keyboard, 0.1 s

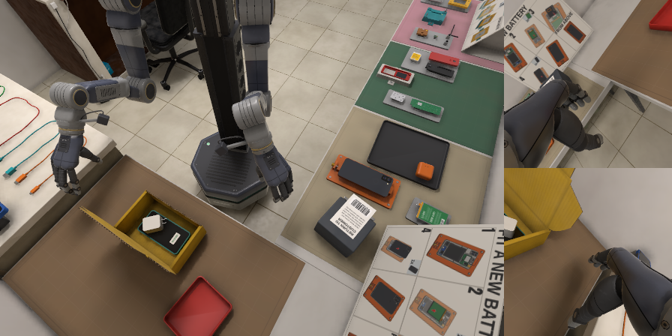R -533 673 378, -4 99 -14, -23 -14 -96, 96, tips 15 -12 123, 21 106 124, 4 106 125, -13 107 122, -28 104 102. L 18 688 331, 0 100 0, -54 0 84, 62, tips 15 -9 124, 21 -85 126, 4 -85 125, -13 -85 122, -27 -88 110. Base. Camera 1639, -4 86 50, 100 5 0

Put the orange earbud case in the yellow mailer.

L> d23 w4 q1
